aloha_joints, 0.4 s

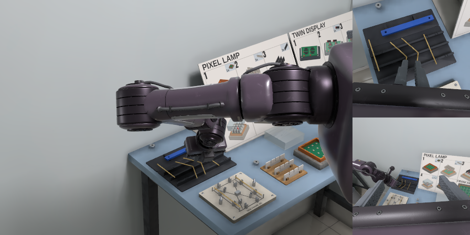R joints 51 54 -29 140 -58 -11 -78, 428 -10 463, 49 79 -37, 85 -53 -1, 110. L joints 51 74 -87 108 -25 -38 -68, 500 348 70, 56 11 -82, 19 -98 0, 13. Torso joints 812. Base. Camera -803 468 991, 86 -3 -51, -4 -100 0
[0.896, 1.283, -1.519, 1.880, -0.441, -0.667, -1.189, 0.12, 0.898, 0.945, -0.499, 2.445, -1.011, -0.184, -1.365, 1.00, 0.812, 0.000, 0.000, 0.000]

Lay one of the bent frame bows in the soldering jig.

[0.880, 1.274, -1.534, 1.798, -0.374, -0.581, -1.280, 0.12, 0.897, 0.946, -0.498, 2.446, -1.011, -0.184, -1.365, 1.00, 0.812, 0.000, 0.000, 0.000]
